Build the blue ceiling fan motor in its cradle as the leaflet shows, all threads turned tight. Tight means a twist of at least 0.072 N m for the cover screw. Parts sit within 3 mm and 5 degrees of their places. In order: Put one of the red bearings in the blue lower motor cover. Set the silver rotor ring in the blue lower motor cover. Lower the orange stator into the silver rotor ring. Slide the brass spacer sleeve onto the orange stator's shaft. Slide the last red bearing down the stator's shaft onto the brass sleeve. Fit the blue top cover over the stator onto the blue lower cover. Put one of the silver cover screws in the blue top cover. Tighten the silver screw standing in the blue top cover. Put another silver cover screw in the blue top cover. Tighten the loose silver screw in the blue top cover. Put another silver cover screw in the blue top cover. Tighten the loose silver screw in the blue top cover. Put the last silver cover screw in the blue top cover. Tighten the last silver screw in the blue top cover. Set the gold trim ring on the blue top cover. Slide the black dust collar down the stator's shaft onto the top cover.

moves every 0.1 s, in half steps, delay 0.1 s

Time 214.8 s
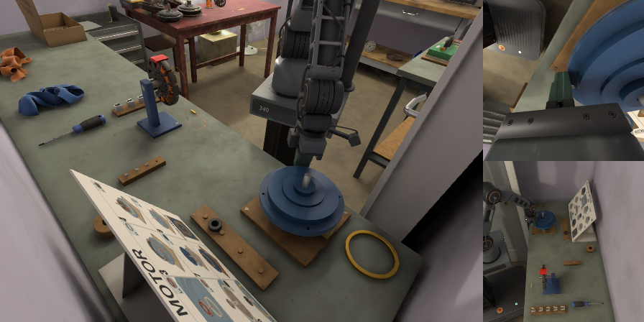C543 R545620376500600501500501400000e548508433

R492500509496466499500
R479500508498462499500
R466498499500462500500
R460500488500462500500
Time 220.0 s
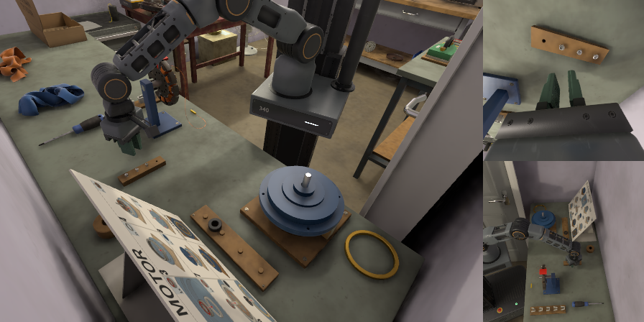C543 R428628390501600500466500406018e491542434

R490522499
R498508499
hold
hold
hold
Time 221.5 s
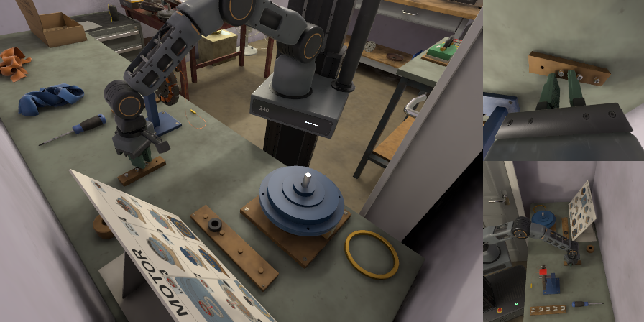C543 R437634386500600500466500406018e494540431

R501500498500500500482
hold
hold
hold
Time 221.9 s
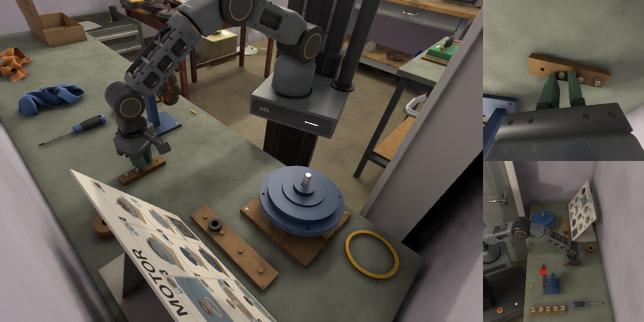C543 R438635385500600500466500406009e494540431

hold
hold
hold
hold
R501476498500498500500
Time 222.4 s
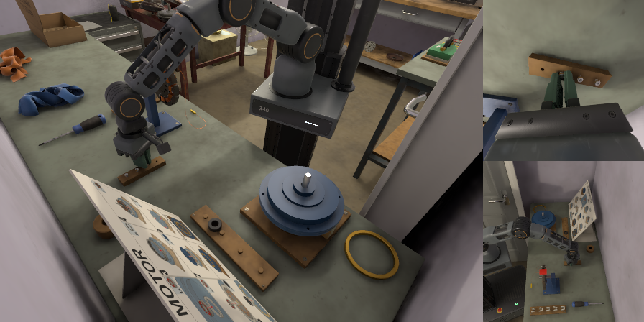C543 R438635385500600500466500406008e494540431

R511454494
R538446481500492500500
R566450467500488500500
R582458458500486500500
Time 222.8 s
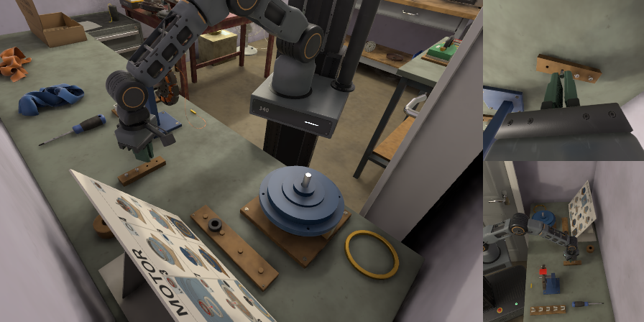C543 R445624382500600500471500404008e500532431

R589466456500484500500
R589474456500482500500
R591478455500482500500
R591480455501484498500
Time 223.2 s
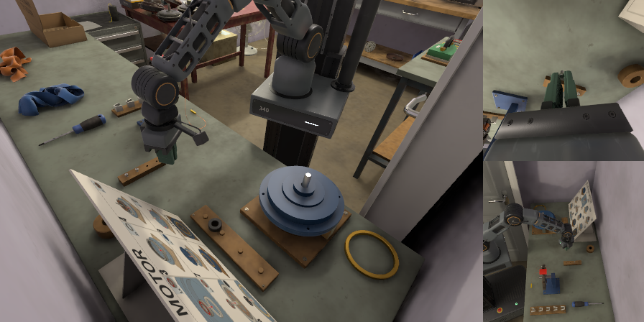C543 R465618372499600500483500401008e511524428

R591480455500484497500
R591480455498484499500
R592478453500484500500
R592480453500482500500
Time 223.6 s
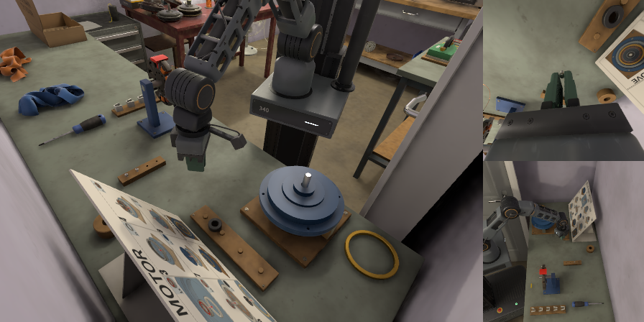C543 R484614362499600500495500400008e521520425

R591480455500482500500
R588484458500484500500
R581488459500486497500
R560500468500488497500
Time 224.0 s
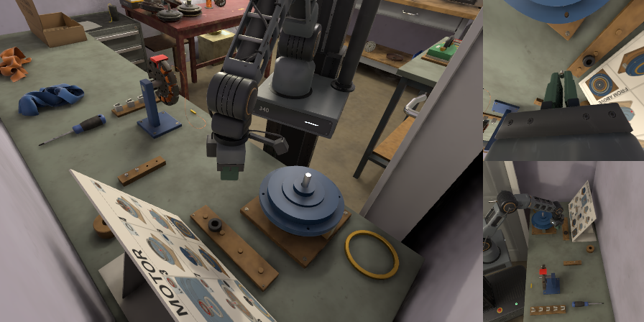C543 R503610352500600500507500400008e530519422

R538510481500492500500
R518508492
R505502497
hold
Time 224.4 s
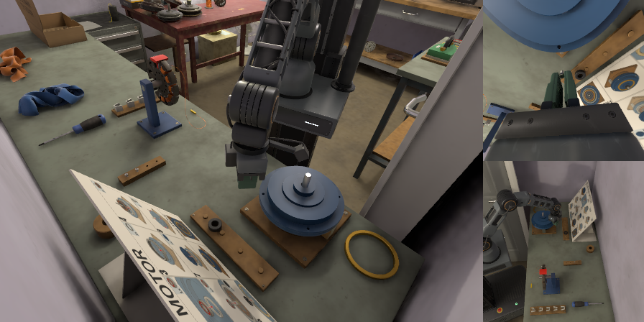C543 R509611350500600500511500401008e532520420

hold
hold
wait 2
R511508502
R526514504
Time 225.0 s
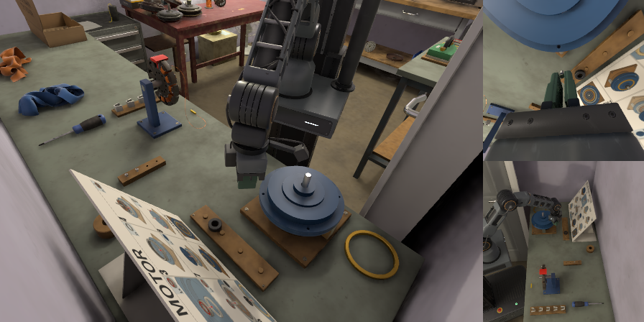C543 R509612350500600500511500401008e532520420

R531518504
R529518504
R520516502500500497500
R510512501
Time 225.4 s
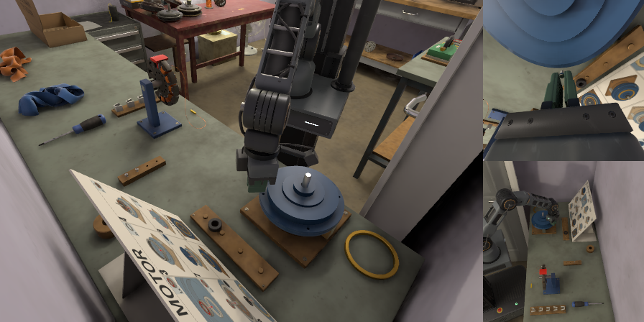C543 R515616350500600500511500401008e534520420

R504512501
R502512501
R500512500
R498510499
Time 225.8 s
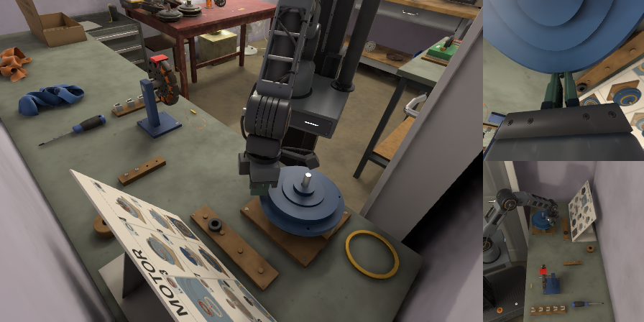C543 R516618351501600500511500401008e534521419

R500508500
hold
R500500500
hold
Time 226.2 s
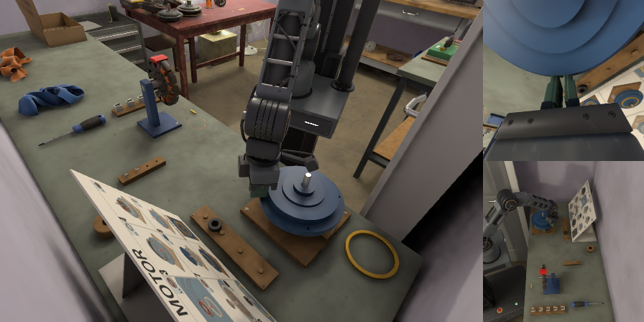C543 R516619350501600500511500401008e534522418

hold
R500502500
R500506500
R500506500
R500506500500502500500
R499506502500512500500
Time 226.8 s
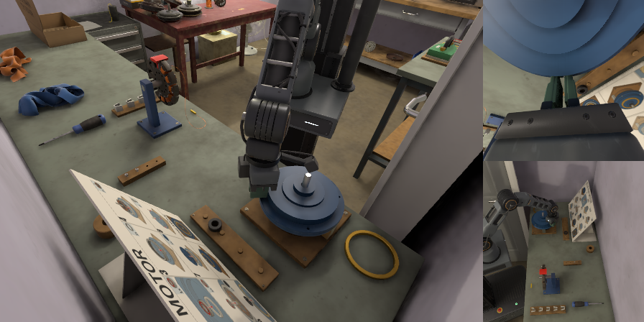C543 R516620351501600500511500401008e534522418

R500506503502522501500
R500506503502528501500
R500506503500526500500
R499502502500516500500
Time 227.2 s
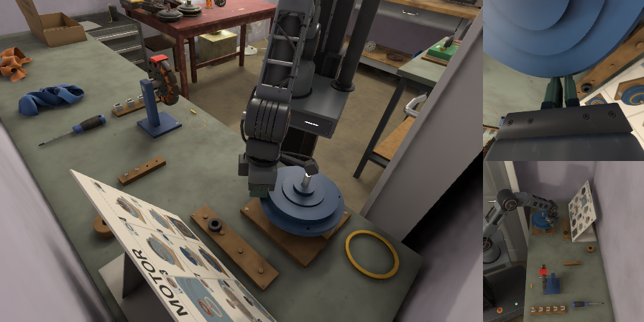C543 R516620351501600500495500400008e534522418

R500500500
R500496500
R500494500
hold
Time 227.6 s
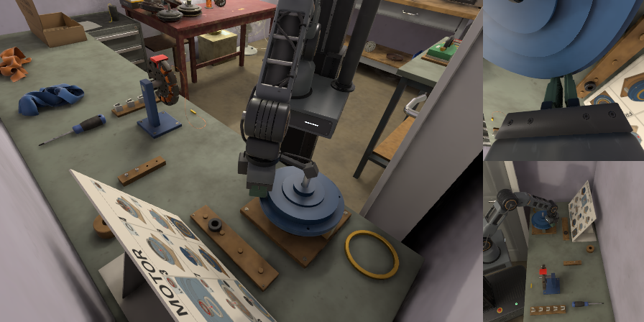C543 R516620351500600500490500400008e534521419

hold
R500496500500502500500
R500498500500502500510
R500500500500500500507
hold
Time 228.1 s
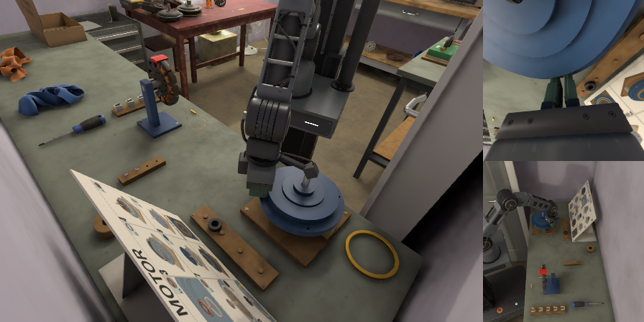C543 R516620351500600500490500401008e534521418

hold
R499498502500498500500
R492490501500488500500
R487482499500474500500
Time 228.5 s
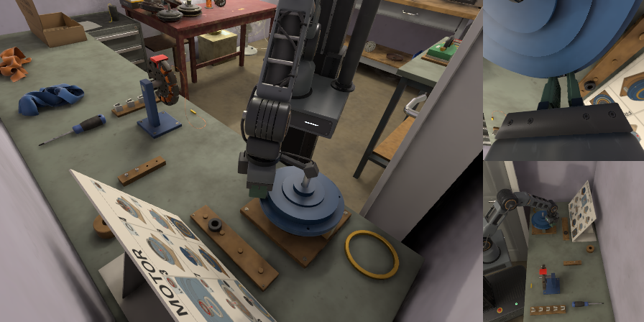C543 R515619351500600500494500400015e534521419

R489486498500456500500
R495496496500440500500
R497502495498430499500
R495502493498426499500
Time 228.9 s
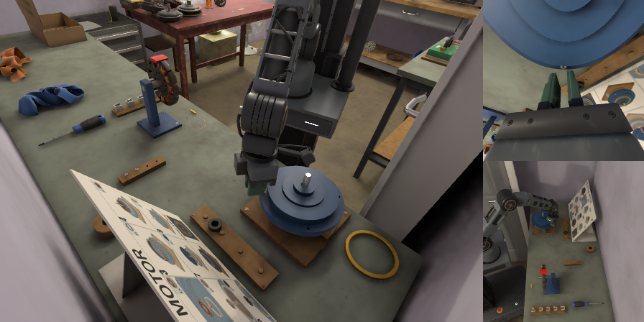C543 R514617350500600500534500406015e533521419

R495502493500424500500
R497502495500424500500
R497502495500422500500
R497502495500422500500
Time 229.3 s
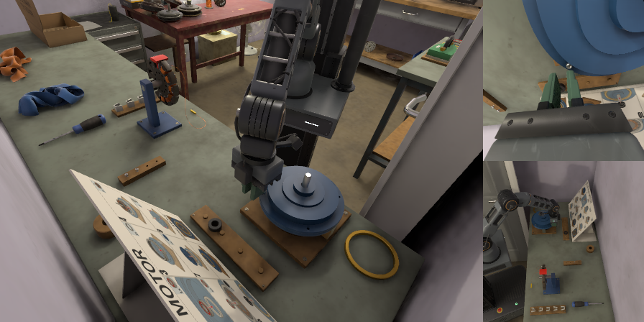C543 R513618349500600500579500439015e533522418

R497502495500426500500
R497502495500430500500
R495502496500440500500
R498504496500454500500
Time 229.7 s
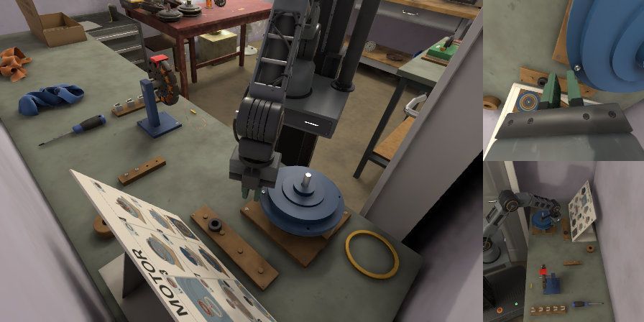C543 R512618348500600500600500490015e532523417

R504508493500472500500
R508514491500486500500
R507514495
R503510500
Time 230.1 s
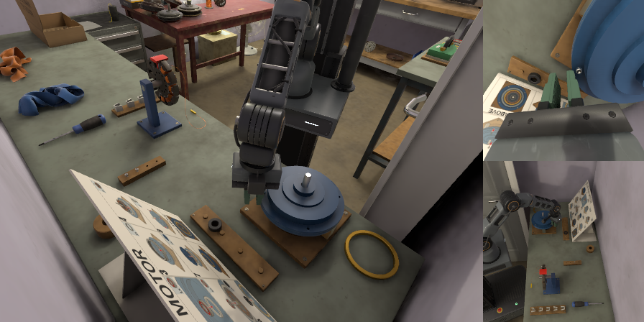C543 R513621347500600500600500500015e532525416

R500506500500500500500
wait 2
R500502500
R500498500
R506496500
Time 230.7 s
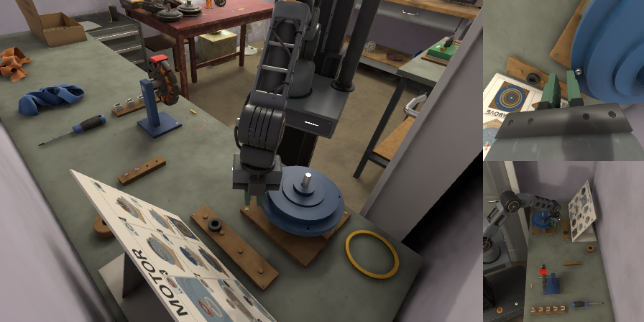C543 R513620347500600500600500500015e532525416

R510494504
R508496512
R506498524
R506498529
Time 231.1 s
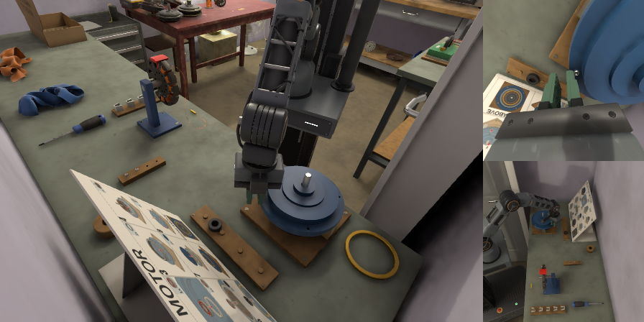C543 R514620349500600500600500500014e533523417

R505496531501500498486
R505496531
R503496530
R498496520
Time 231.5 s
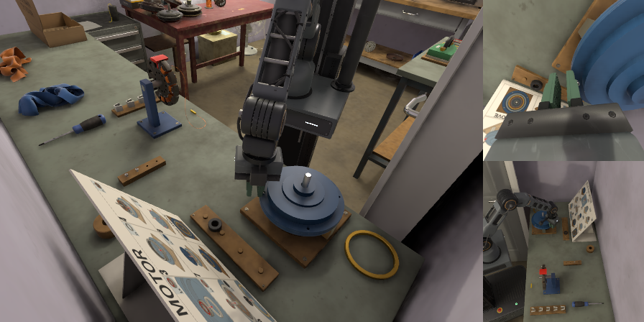C543 R514620355500600500600500500006e533520420

R490494505
R492500485
R499500467
R509500460
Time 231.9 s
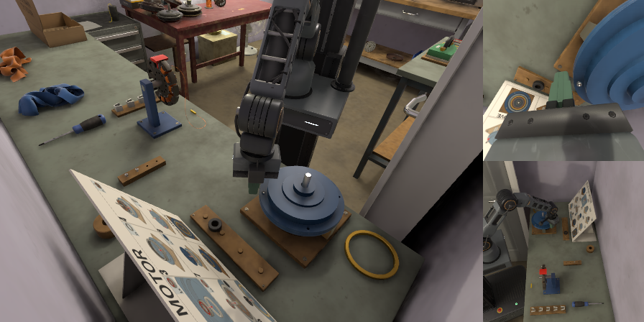C543 R513620352500600500600500500000e533521419

R509500463
R513502477
R515502495
R512500511
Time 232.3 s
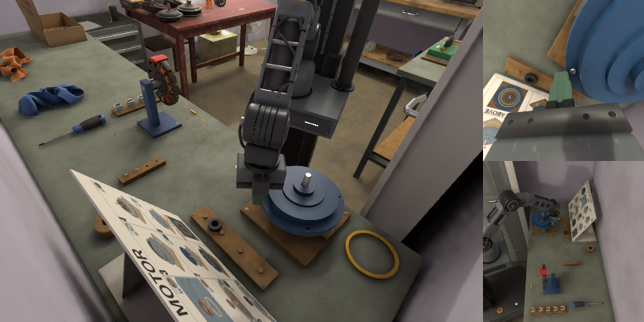C543 R516620347500600500600500500000e534524416

R504500522
R503500530
R503500532
R502500531
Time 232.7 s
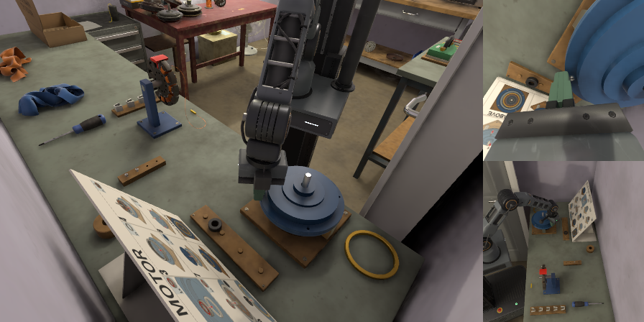C543 R516620351500600500600500500000e534521419

R502498528
R496498520
R492496506
R492498485
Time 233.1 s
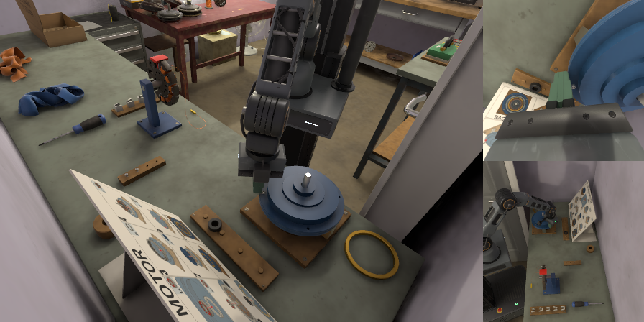C543 R515619355500600500600500500000e534519421

R495500469
R499502462
R502500462
R506502476
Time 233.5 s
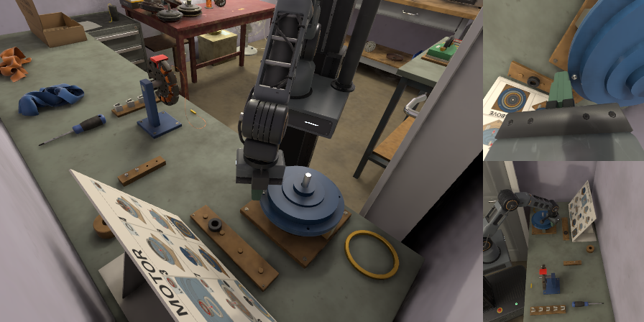C543 R515620348500600500600500500000e533524416

R511502494
R509500511
R504500522
R505500531
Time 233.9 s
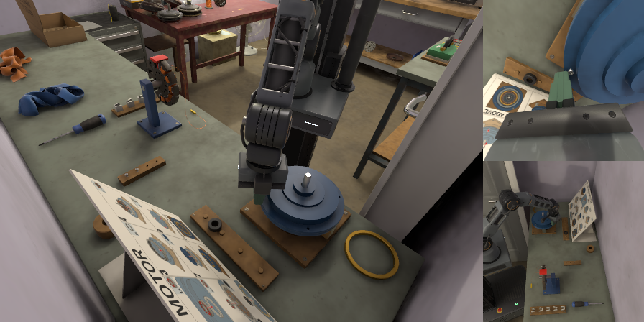C543 R516620348500600500600500500000e534523417

R506500532
R506500529
R507500525
R508500518
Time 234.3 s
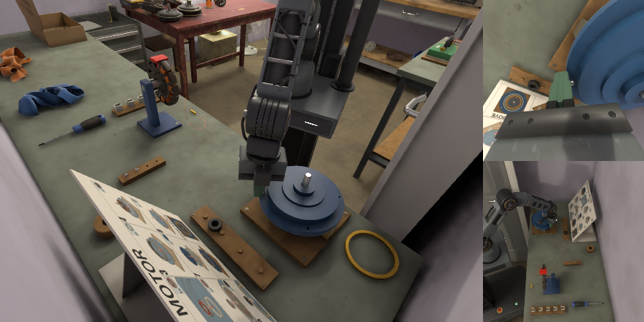C543 R516620354500600500600500500000e534520420

R509500508
hold
hold
hold
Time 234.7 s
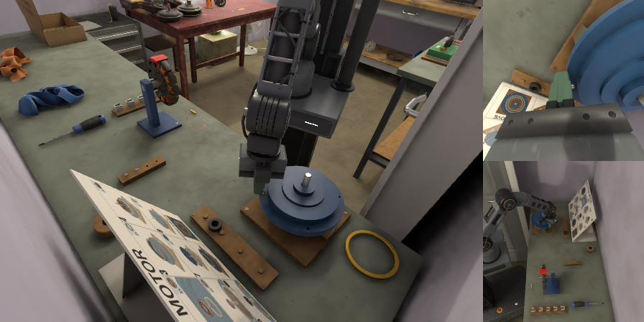C543 R516620355500600500600500500000e534519420

hold
R497498497501482498500
R488498492500468497500
R490498478498462499500
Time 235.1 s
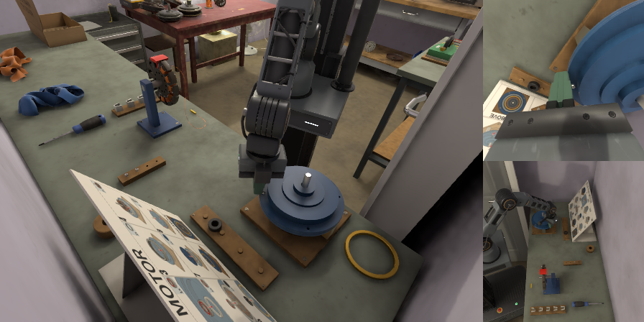C543 R515620354500600500599500511000e534520420

R498500466500462500500
R509500460500462500500
R513502464500466500500
R514502481500478500500
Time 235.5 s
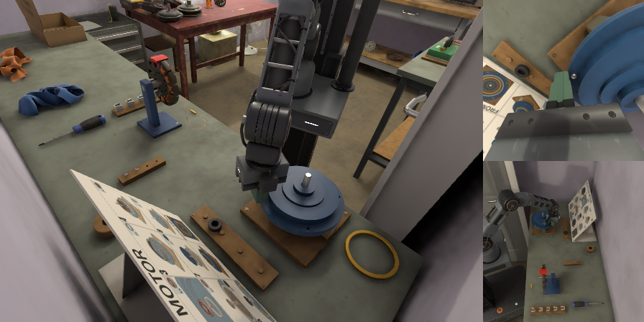C543 R517620346500600500592500540000e534525416

R514500499
R509500511
R507500514
R508502521
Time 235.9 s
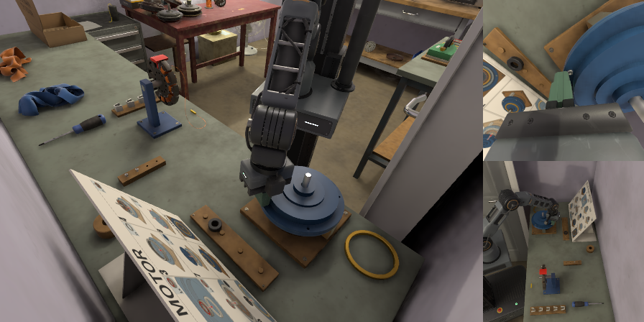C543 R518620347499600499591501541000e535524416

R513502528
R512504532
R511504536503504497500
R511504539504516495500
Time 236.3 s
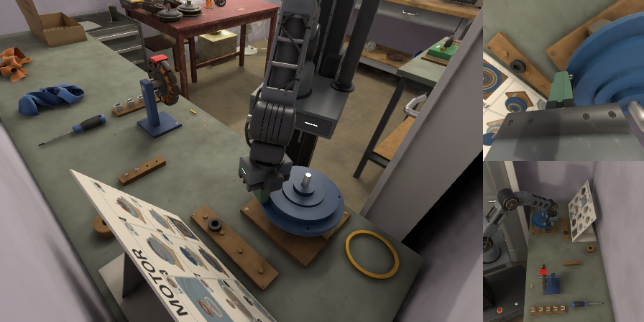C543 R516620350498600497592503539000e535521418

R514506539507530495500
R518504534507536495500
R518504537507536495500
R519504538508536494500
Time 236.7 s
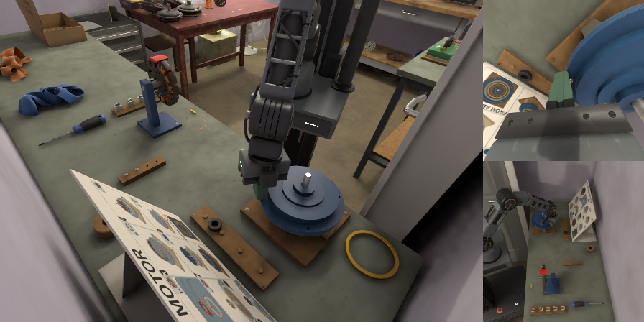C543 R516620351498600495599503517000e535519420

R524504540511534494500
R525504535511522494500
R525504532
hold
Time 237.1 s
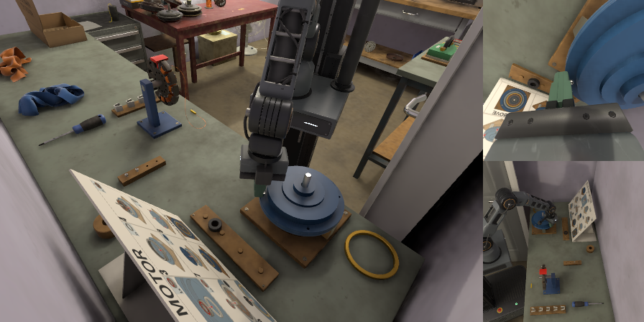C543 R516620352498600496600502499000e535519421

hold
R514502515
R503500503
R496500499
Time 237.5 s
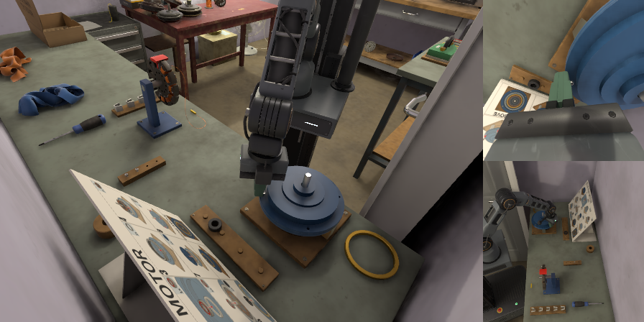C543 R516620353499600499600501500000e535520420

R490496499
R484480500
R475464504501498498518
R445466511500494500500
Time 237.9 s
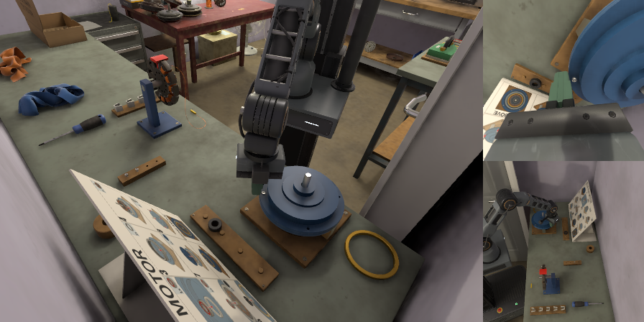C543 R512615353500600500600500502000e533519421

R417482515500488500500
R402498518500486500500
R402506518500486500500
R405512517500486500500
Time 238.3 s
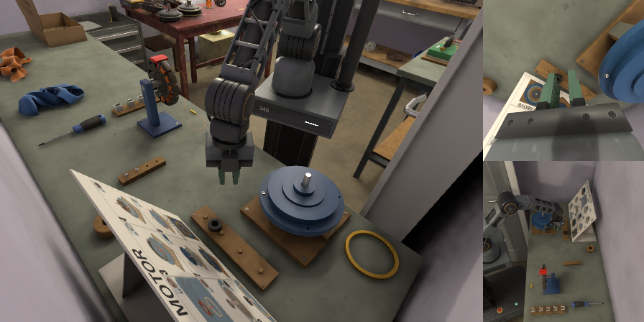C543 R493614356500600500599500511018e525521422

R403514516500484500500
R403516516500486500500
R402516518502486501500
R403516519502486501500
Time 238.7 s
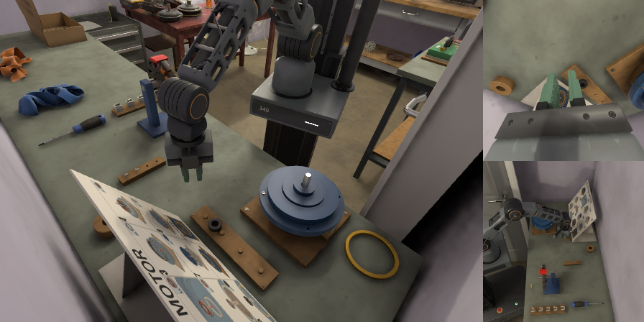C543 R472618360501600500598499521018e514528422

R402518518499486502500
R403520516499486502500
R406524516500486500500
R415530515500488500500
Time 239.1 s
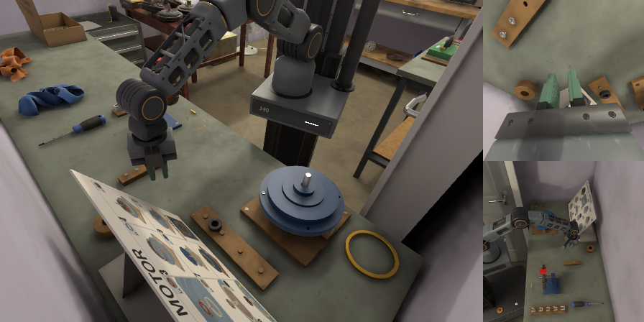C543 R451622364501600500595499532018e503539422

R427536513499490502500
R452538509499492502500
R478536504
R492522501
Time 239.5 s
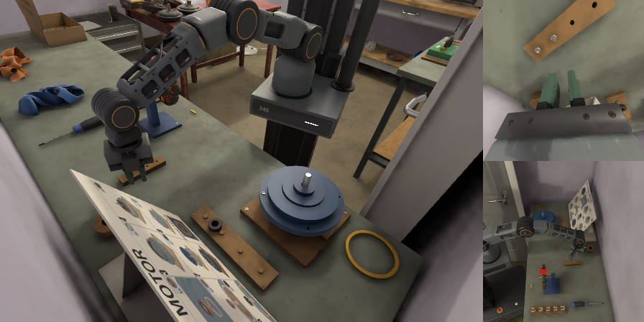C543 R440630366501600500593499537018e496550422

hold
R500500500
hold
hold
